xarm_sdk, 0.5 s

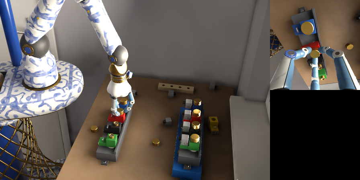R 374 -172 919, 1 1 -100, 47 -89 0, 23, tips 0 -19 146, 16 9 146, -18 10 147. Base. Camera 301 -1218 1758, 10 81 -58, 99 -13 0
arm.set_servo_cartesian([374.4, -171.8, 919.4, -179.8, -0.6, 27.7])
arm.set_gripper_position(136)
arm.move_thumb(0.0, -19.3, 146.4)
arm.move_index(16.2, 9.3, 146.4)
arm.move_middle(-17.5, 10.0, 146.5)
base.move(0.0, 0.0, 0.0)

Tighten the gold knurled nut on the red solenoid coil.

arm.set_servo_cartesian([373.6, -171.7, 920.0, -179.0, 0.1, -34.8])
arm.set_gripper_position(47)
arm.move_thumb(0.0, -9.2, 141.7)
arm.move_index(3.0, 2.1, 139.9)
arm.move_middle(-4.9, -0.3, 139.5)
base.move(-0.1, 0.1, 0.0)
